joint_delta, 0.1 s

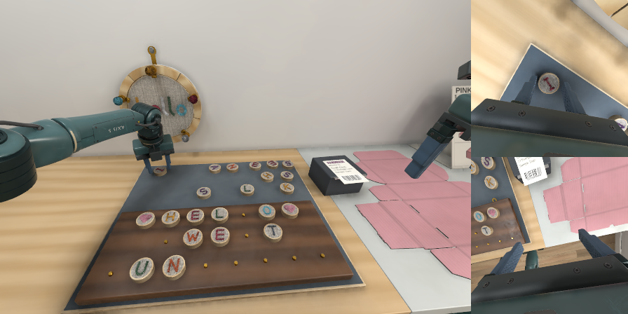R joints 140 79 -106 113 -73 111 -144, 353 -382 229, 13 -1 -99, 0 -100 1, 110. L joints 98 18 -111 46 -83 72 -132, 676 217 34, 23 9 -97, 35 -94 -1, 50. Torso joints 263. Base. Camera 119 -6 413, 85 -6 -53, -7 -100 0

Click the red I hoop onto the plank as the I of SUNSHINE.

L495501499505497494505500 B500500500
